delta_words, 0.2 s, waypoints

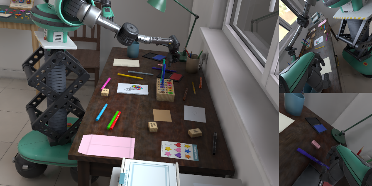R 253 740 1909, -1 100 0, 22 0 97, 14, tips 17 26 107, 17 68 108, 7 43 74, -10 40 66, -21 39 60. L -188 581 2119, -1 100 1, -27 -2 96, 14, tips 17 -26 106, 17 -67 107, 7 -44 74, -10 -40 66, -22 -39 60. Base. Camera 780, 3 44 90, 100 -8 0

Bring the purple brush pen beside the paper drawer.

R down 4 tipaway 0 open 1t500500500i500500500m500500500r500500500l500500500 L right 0 close 1t499501500i500500500m500500500r500500500l500500500 B500500500
